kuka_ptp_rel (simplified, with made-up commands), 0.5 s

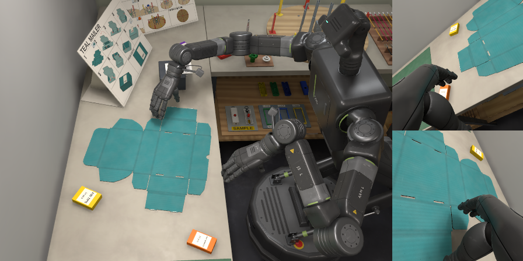R joints 77 37 -56 77 78 -69 -19, 635 -181 815, 0 0 -100, 65 76 0, 96, tips 15 -12 123, 21 106 124, 4 106 125, -13 107 122, -28 104 102. L joints 78 60 -43 137 66 -103 62, 424 230 933, 0 0 -100, -100 0 0, 96, tips 15 12 123, 21 -106 124, 4 -106 125, -13 -107 122, -28 -104 102. Torso joints 174. Base. Camera 668 913 1922, -9 -65 -75, -99 11 2

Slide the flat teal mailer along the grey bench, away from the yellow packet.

R: PTP_REL {A1 0.01, A2 -0.04, A3 -0.01, A4 -0.05, A5 -0.01, A6 0.00, A7 -0.01}
SET_base({forward -4.6, left 41.7, turn_left -7.36})
